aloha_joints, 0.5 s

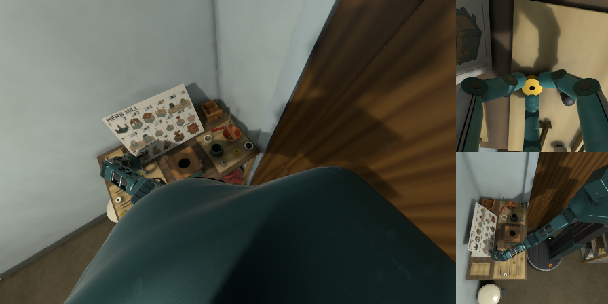R joints -29 38 41 -36 -57 -116, 576 211 823, 0 0 -100, -93 36 0, 18, tips 0 -17 151, 15 9 151, -15 9 151. Torso joints 748. Base. Camera 83 -34 1622, 38 -25 -89, -55 -84 0
[-0.502, 0.667, 0.724, -0.625, -0.990, -2.028, 0.12, 0.000, -0.017, 0.151, 0.015, 0.009, 0.151, -0.015, 0.009, 0.151, 0.748, 0.000, 0.000, 0.000]

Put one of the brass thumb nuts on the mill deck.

[-0.501, 0.660, 0.750, -0.617, -1.005, -2.042, 0.02, 0.000, 0.003, 0.140, -0.010, -0.006, 0.134, 0.012, -0.006, 0.133, 0.787, 0.000, 0.000, 0.000]
